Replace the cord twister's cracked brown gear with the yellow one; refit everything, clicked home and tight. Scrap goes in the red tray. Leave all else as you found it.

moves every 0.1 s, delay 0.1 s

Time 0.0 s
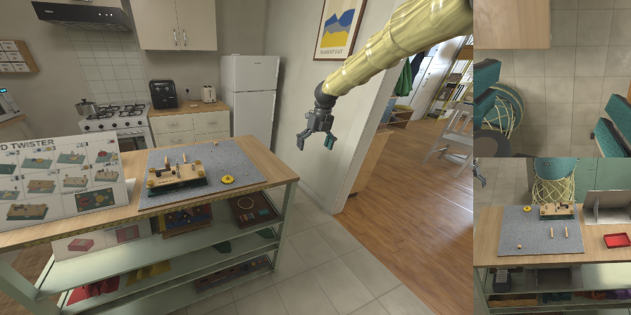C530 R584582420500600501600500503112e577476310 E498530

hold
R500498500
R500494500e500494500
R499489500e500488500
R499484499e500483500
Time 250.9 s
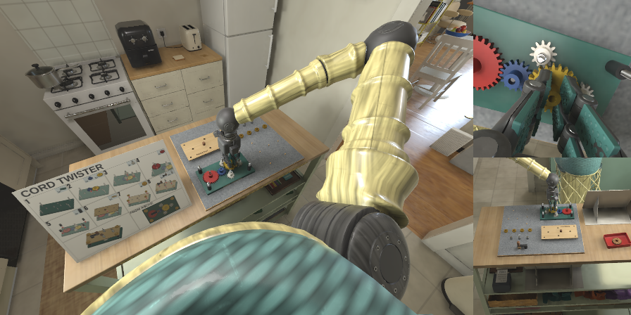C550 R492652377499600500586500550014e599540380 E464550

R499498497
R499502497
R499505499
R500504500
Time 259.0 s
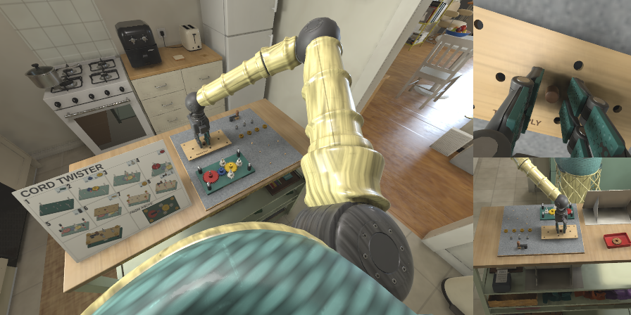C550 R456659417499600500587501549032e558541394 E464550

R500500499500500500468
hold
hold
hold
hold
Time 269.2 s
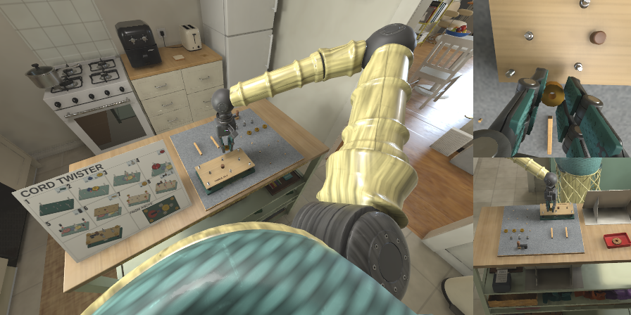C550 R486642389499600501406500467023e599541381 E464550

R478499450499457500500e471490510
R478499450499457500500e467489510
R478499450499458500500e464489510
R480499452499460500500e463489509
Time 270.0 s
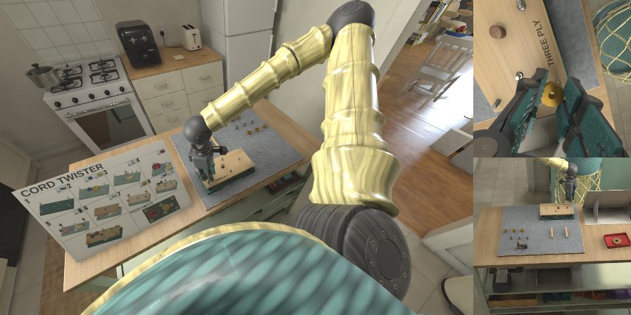C550 R470641350499600500494500400023e572532389 E464550

hold
R500500500500500500500
R500501500
R500508500
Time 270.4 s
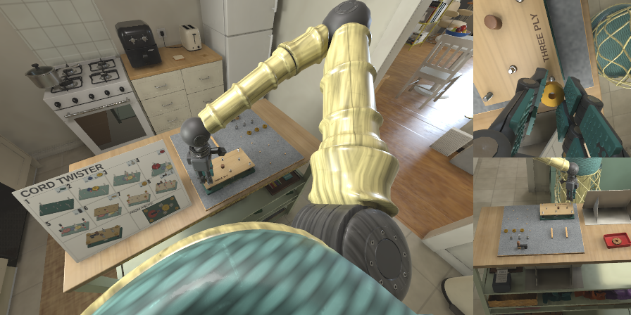C550 R469641349499600500497500400023e570532389 E464550

R500515500
R500515500
R499512500
R500509500
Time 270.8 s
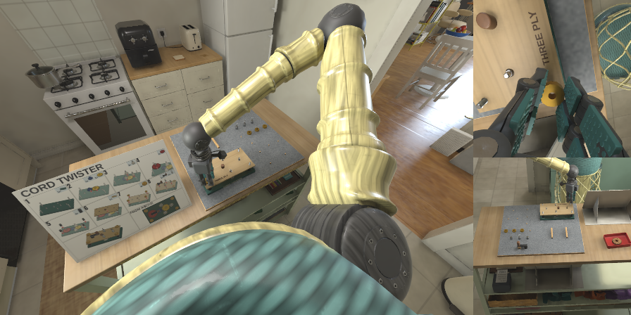C550 R469646349500600500497500400023e568533390 E464550

R500508499
R500505499
R500502500
hold
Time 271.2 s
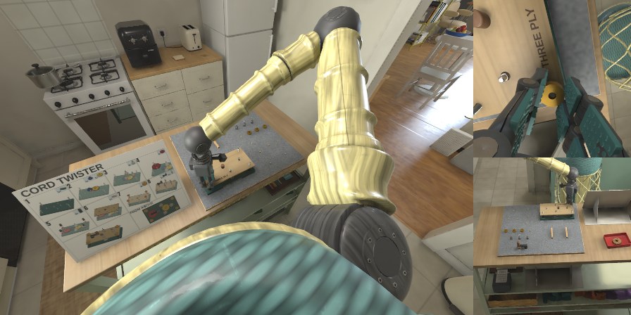C550 R469649349500600500497500400023e567535391 E464550

hold
R500502500500521500500e502505501
R500502500500542500500e501507501
R500502500500549500500
R499502500500550500500e501504501
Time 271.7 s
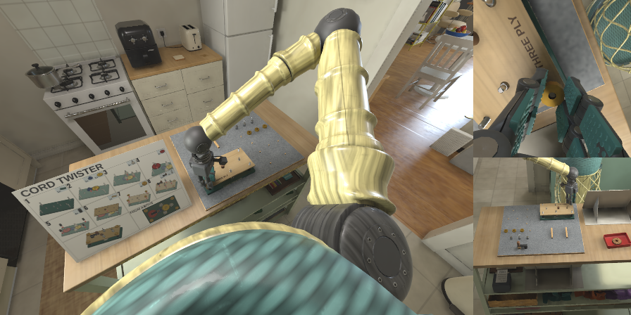C550 R469649349499600500467500406023e568536391 E464550

R499502500500551500500
R500502500501550500500e502505502
R499502500501550500500
R499502500500551500500e500504501
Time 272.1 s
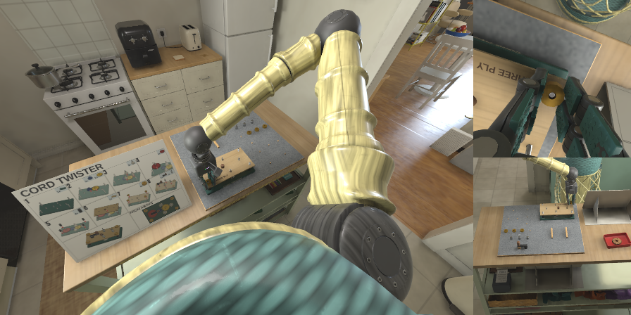C550 R469649349499600500411499454023e568537391 E464550

R499502500500550500500
R499502500500550500500e501504501
R499502500500551500500e500506501
R499502500500551500500
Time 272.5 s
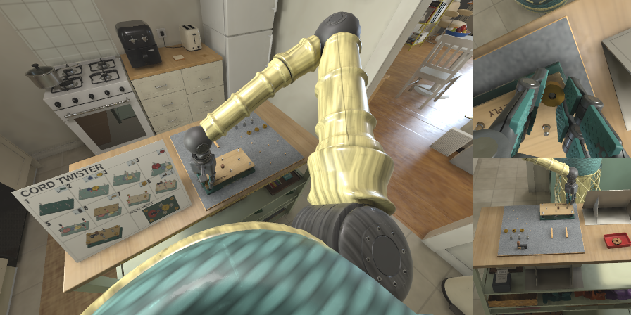C550 R469649349499600500404499527023e569538391 E464550

R499502500500550500500e500504501
R499502500500550500500
R499502500500550500500e500505501
R499502500500550500500
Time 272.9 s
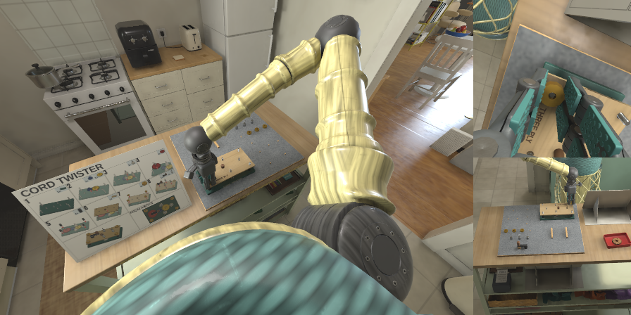C550 R469649349499600500449500586023e569539392 E464550

R499502500500550500500e501506501
R499502500500550500500
R499502500500551500500e503505502
R499502500500551500500
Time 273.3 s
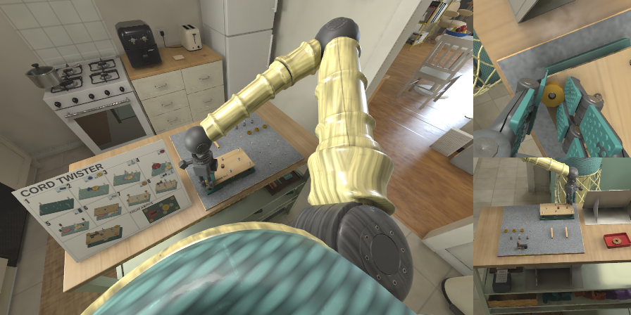C550 R469649349499600500522500597023e570540392 E464550

R499502500500550500500e501505501
R499502500500550500500
R499502500500550500500e501505501
R499502500500551500500
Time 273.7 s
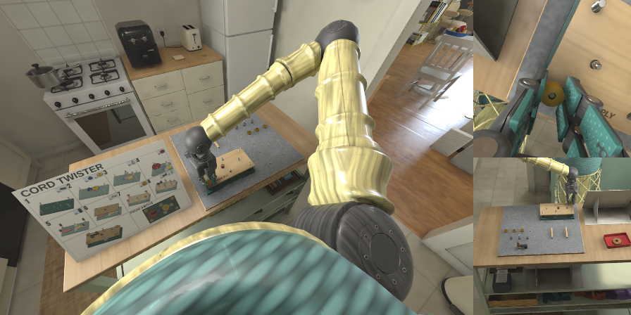C550 R469649349499600500583501555023e570542392 E464550

R499502500500551500500e501505501
R499501500500550500500
R499501500500550500500e501505501
R499501500500541500500
